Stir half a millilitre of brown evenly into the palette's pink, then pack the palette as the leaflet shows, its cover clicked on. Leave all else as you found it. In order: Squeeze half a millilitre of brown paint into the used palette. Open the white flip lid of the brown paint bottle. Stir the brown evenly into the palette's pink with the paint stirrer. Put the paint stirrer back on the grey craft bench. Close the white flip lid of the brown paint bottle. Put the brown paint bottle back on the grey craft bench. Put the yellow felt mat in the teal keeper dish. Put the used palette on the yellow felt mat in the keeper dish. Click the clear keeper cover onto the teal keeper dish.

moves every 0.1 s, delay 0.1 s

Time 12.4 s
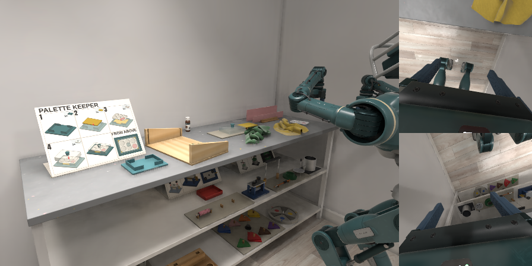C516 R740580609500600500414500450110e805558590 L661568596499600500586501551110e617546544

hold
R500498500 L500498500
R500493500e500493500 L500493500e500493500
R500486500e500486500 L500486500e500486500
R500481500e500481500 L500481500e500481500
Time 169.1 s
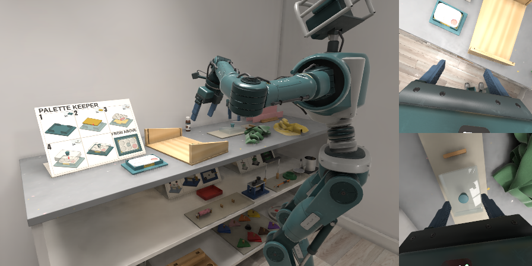C516 R556590648500600500559500419072e627534623 L501554493468591528566500575091e529522406

R495515500500500500493
R496519500500500500493
R498519500
R500517500500500500493e498504498
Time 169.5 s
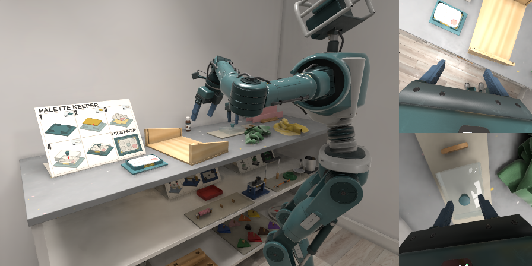C516 R554597648500600500559500419058e624536621 L501554493468591528566500575091e529522406

R500512500e498501499
R500507500500500500493
hold
hold
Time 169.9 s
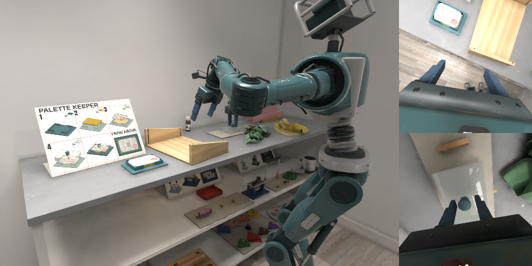C516 R554601648500600500559500419043e623537620 L501554493468591528566500575091e529522406

hold
R500500500500501500460
R500500500500501500460
R500500500500500500465
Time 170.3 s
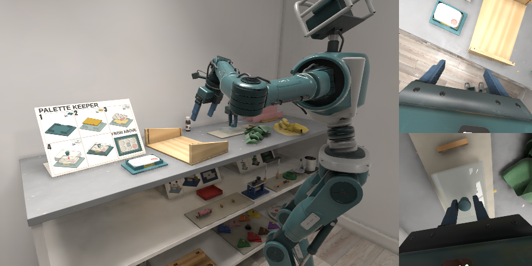C516 R554601648500600500558500419030e623538620 L501554493468591528566500575091e529522406

hold
hold
hold
hold
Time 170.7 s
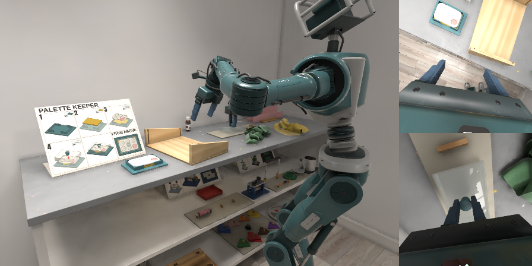C516 R554601648500600500558500419027e623538620 L501554493468591528566500575091e529522406

hold
R500494499
R500485498
R500472495
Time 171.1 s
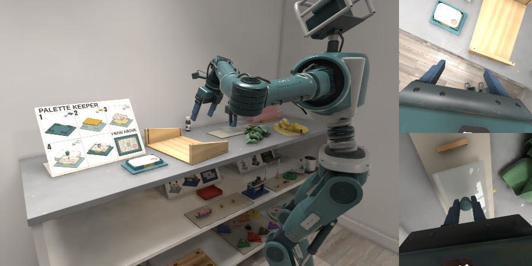C516 R554600648500600500558500419027e623537621 L501554493468591528566500575091e529522406

R500462490
R500456483
R500457474
R502464464
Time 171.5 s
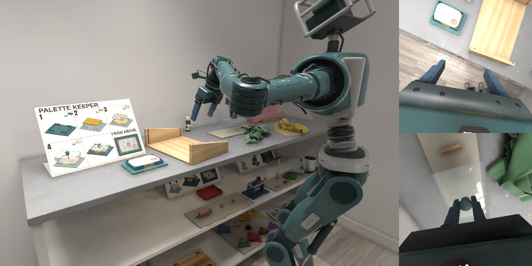C516 R554583642500600501558501419027e627532623 L501554493468591528566500575091e529522406

R502473455
R503481450e505496502
R503488449e502497501
R502493456e499499500
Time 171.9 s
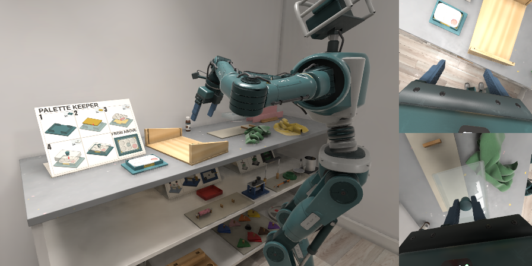C516 R555573623500600501558501419027e630529624 L501554493468591528566500575091e529522406

R501496466
R501497480
R500499491
R500500497
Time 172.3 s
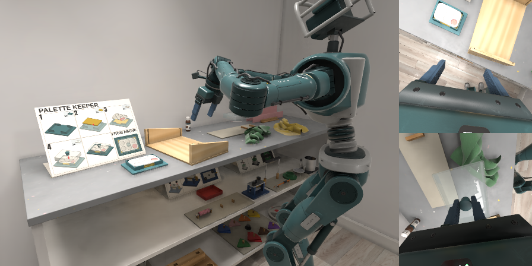C516 R556571611501600500558500419027e629529624 L501554493468591528566500575091e529522406

R500500499500500501500
hold
hold
B500500501
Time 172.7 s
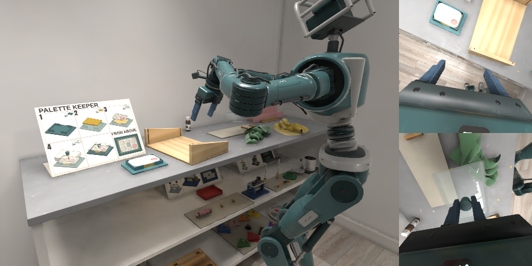C516 R556571610500600500558500419027e629529624 L501554493468591528566500575091e529522406

B503503507
B507508518
B512515532
B517521545
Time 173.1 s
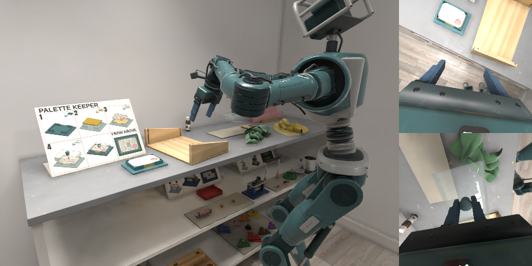C516 R550571607500600500561500421027e625529624 L499554488467591526563500577091e529522403

B521526556
R499500499 B523529564
B525532570
B526534575
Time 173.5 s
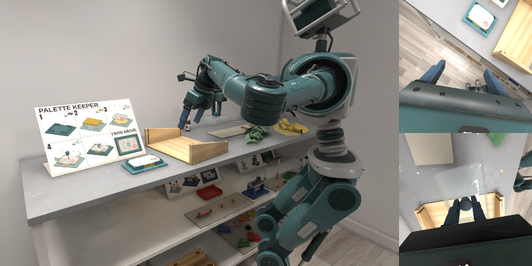C516 R518571585500600500574500433027e592529615 L488554459463591520549500587091e533522383

B526535575
B526534574
B525532571
B523529563
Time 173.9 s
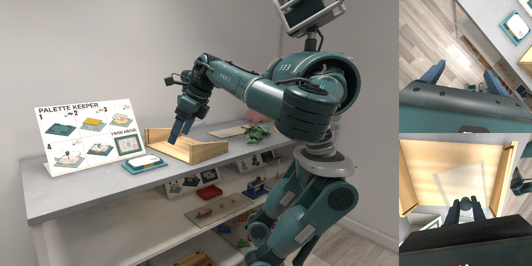C516 R483571548500600500587500451027e548529595 L483554419460591512528500596091e544522355

B520525555
B516520544
B512515533
B507509520
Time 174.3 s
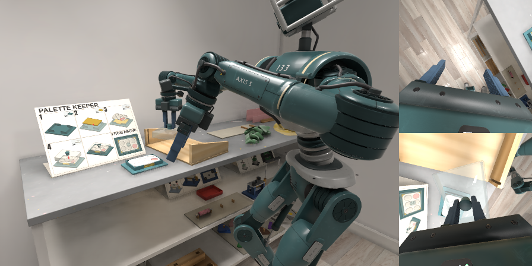C516 R465571519500600500594500465027e520529574 L484554392458591505513500599091e555522336

hold
hold
hold
hold
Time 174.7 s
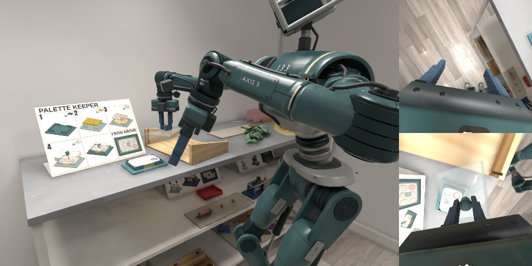C516 R463571516500600500594500467027e514529569 L485554388458591504511500599091e558522333

hold
hold
hold
R496502499500501500500
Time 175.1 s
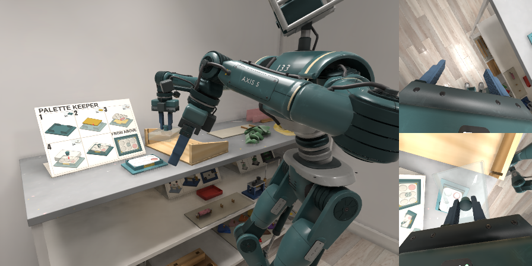C516 R463571515500600500595500467027e515529569 L485554388458591504511500599091e558522333

R491506497500503500500
R482512495500508500500
R475517493500513500500
R469524491500520500500
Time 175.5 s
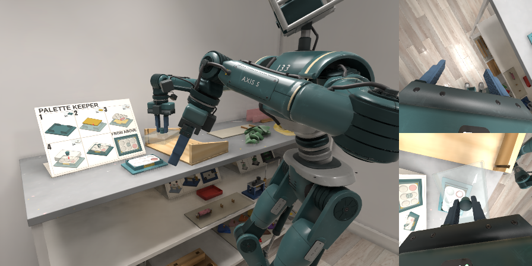C516 R457575514500600500591500459027e512531566 L485554388458591504511500599091e558522333

R464530490501525501500
R467532490501526501500
R473531492500523501500
R481526495500517501500
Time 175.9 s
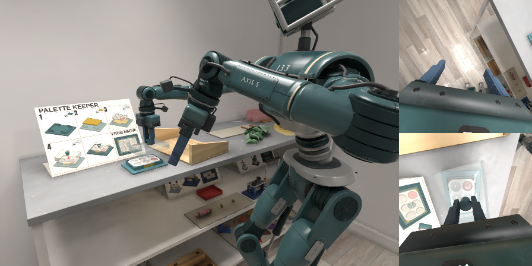C516 R443587509501600500572500430027e506535553 L485554388458591504511500599091e558522333

R488519497500511501500
R493511498500506501500
R497505499
hold
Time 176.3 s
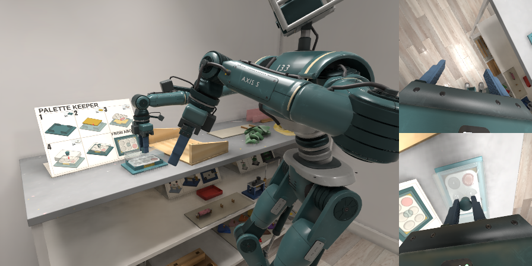C516 R438594508500600500561500421027e503538546 L485554388458591504511500599091e558522333

hold
hold
hold
hold
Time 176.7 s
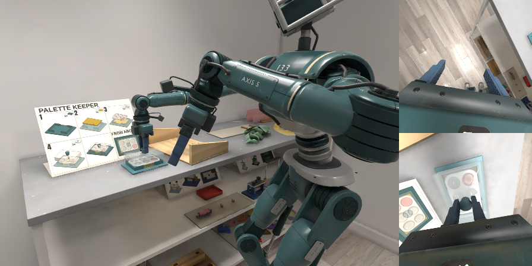C516 R438595508500600500561500421027e503538546 L485554388458591504511500599091e558522333

hold
hold
hold
R499500501500501500500
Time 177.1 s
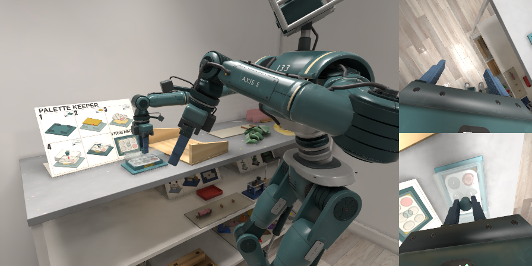C516 R438595508500600500561500421027e503538546 L485554388458591504511500599091e558522333

R499501501500502500500
R499502500
R499504500
R499505500
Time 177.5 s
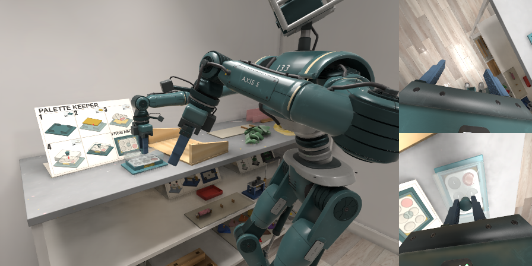C516 R437595508500600500559500420027e503539546 L485554388458591504511500599091e558522333

R500507500
R501508500
R501507500
R500504500
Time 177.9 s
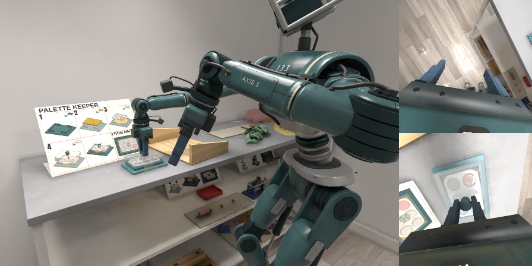C516 R438598509500600500559500420027e503540545 L485554388458591504511500599091e558522333

R499502500
hold
R500500500
hold
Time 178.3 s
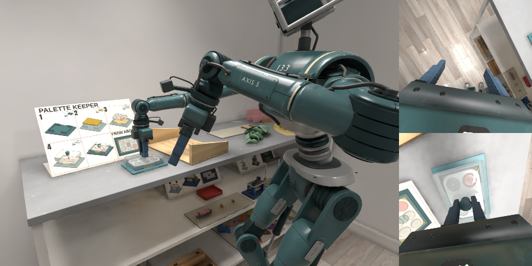C516 R437599509500600500560500420027e503540545 L485554388458591504511500599091e558522333

hold
R500502500
R500504500
R500506500
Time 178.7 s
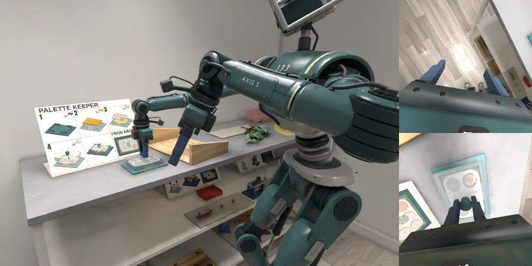C516 R437600509500600500559500420027e504540545 L485554388458591504511500599091e558522333

R500507500
R501508500
R500509500
hold
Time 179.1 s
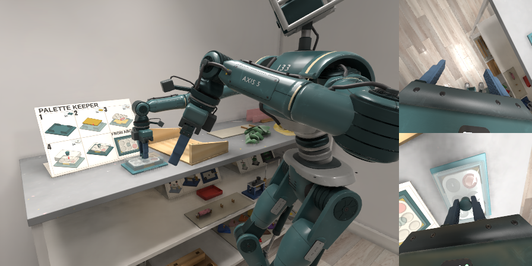C516 R437601509500600499559500420027e504541545 L486554388458591504511500599091e558522333

hold
hold
R500507500
R500504500
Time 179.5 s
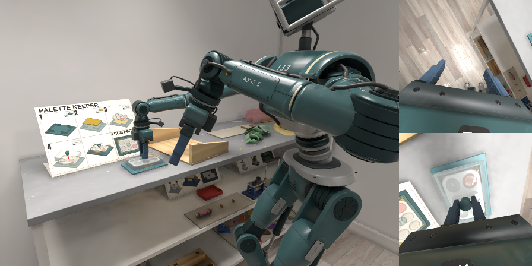C516 R437601509500600499559500420027e504541545 L486554388458591504511500599091e558522333

R500500499
R500496499
R500494499
hold
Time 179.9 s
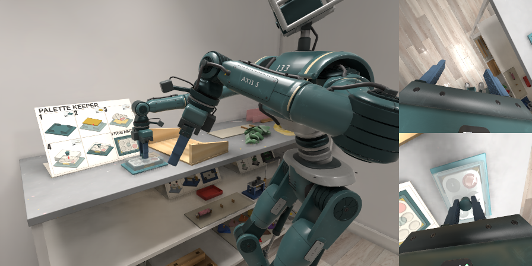C516 R437601509500600500560500420027e504541545 L485554388458591504511500599091e558522333

R500495500
hold
hold
R500498500
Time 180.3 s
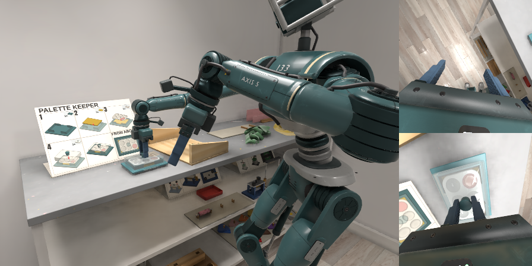C516 R437600509500600500559500420027e504541545 L485554388458591504511500599091e558522333

hold
hold
R500500500
R500502500
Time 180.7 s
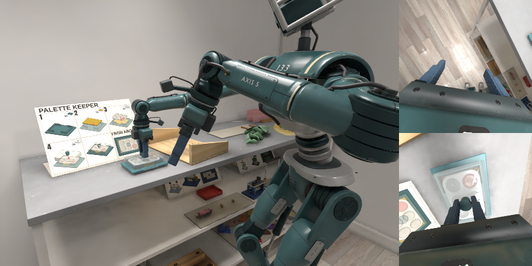C516 R437600509500600500559500420027e504541545 L485554388458591504511500599091e558522333

R500503500
R501503500
R501502500
Re499497501
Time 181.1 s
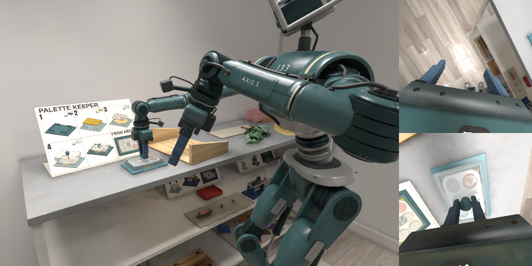C516 R437601509500600500559500420027e504541545 L485554388458591504511500599091e558522333

hold
hold
R501502500501500500519
hold
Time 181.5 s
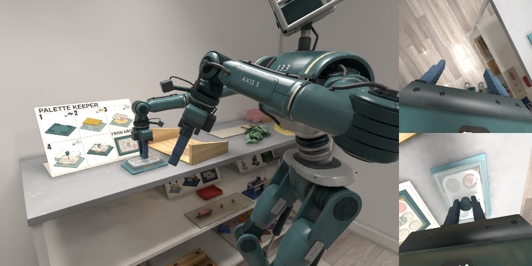C516 R437601509500600500559500420027e503540545 L485554388458591504511500599091e558522333

hold
hold
hold
hold
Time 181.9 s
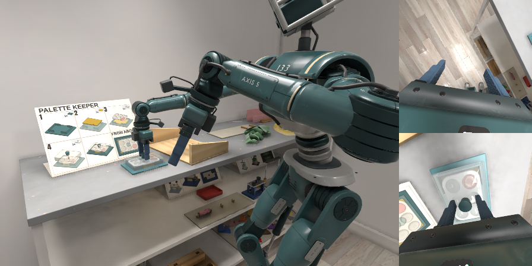C516 R437601509500600500559500420046e503540545 L485554388458591504511500599091e558522333

hold
hold
R500493500500500500506
R500485500500500500521
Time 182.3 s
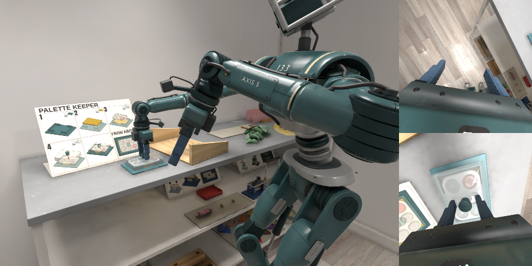C516 R438601509500600501559500420046e503540545 L485554388458591504511500599091e558522333

R501472500
R504462500500500500526
R507455501
R509456501500501499515
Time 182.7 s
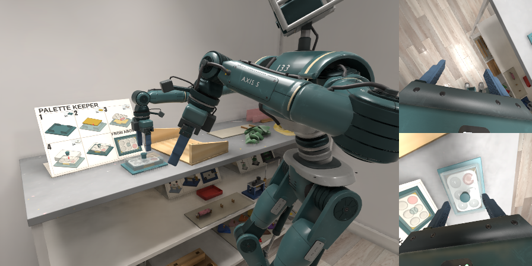C516 R439588509499600500560501420079e503536548 L485554388458591504511500599091e558522333

R508465501
R507476501
R505488501
hold
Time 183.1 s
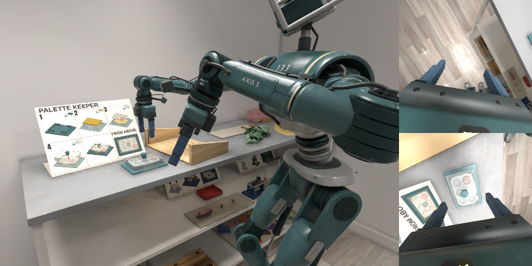C516 R442574509500600500559500419090e504531551 L485554388458591504511500599091e558522333

R500499499
hold
R500500500
hold
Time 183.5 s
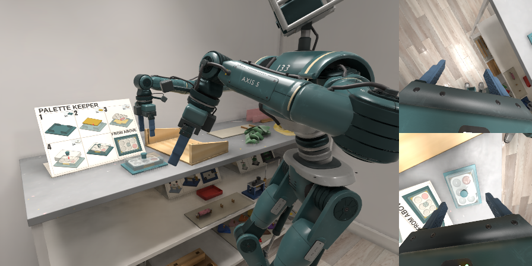C516 R442574509500600500559500419090e504531551 L485554388458591504511500599091e558522333

hold
hold
hold
hold
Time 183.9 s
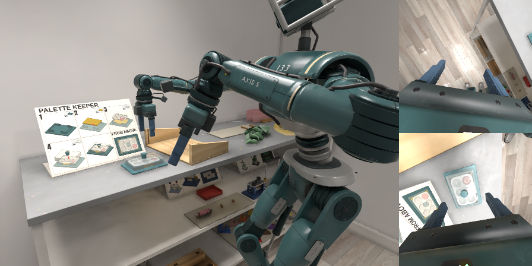C516 R442574509500600500559500419090e504531551 L485554388458591504511500599091e558522333

hold
hold
hold
hold
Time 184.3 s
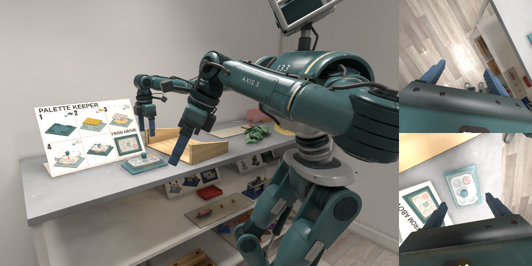C516 R442574509500600500559500419090e504531551 L485554388458591504511500599091e558522333

hold
hold
hold
hold
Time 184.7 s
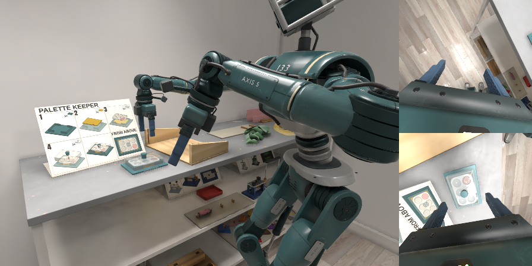C516 R442574509500600500559500419090e504531551 L485554388458591504511500599091e558522333

hold
hold
hold
hold
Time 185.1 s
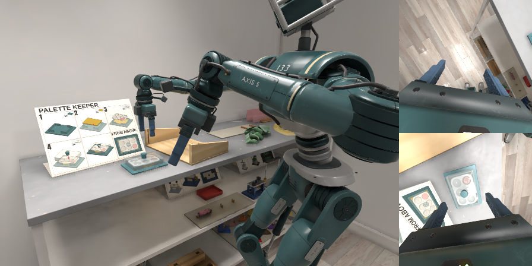C516 R442574509500600500559500419090e504531551 L485554388458591504511500599091e558522333

done
